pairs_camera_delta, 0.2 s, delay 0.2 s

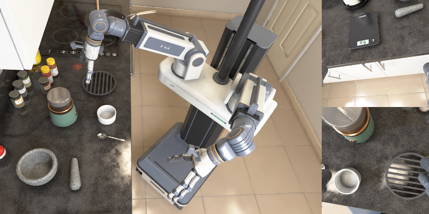R -328 -164 1084, -40 63 67, -29 -78 56, 120, tips 0 -69 146, 12 68 147, -12 68 147. L 37 226 801, -79 51 34, -3 -58 82, 126, tips 0 75 145, 12 -74 147, -12 -74 147. Camera 1033, 14 -61 -78

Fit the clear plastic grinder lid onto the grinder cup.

R: position x=+3 y=-10 z=+4 rotation rx=+0.3 ry=+0.8 rz=+0.1 grip=-1 thumb thumb_x=+0 thumb_y=+1 thumb_z=+0 index index_x=+0 index_y=+0 index_z=+0 middle middle_x=+0 middle_y=+0 middle_z=+0 | L: position x=+0 y=+0 z=+0
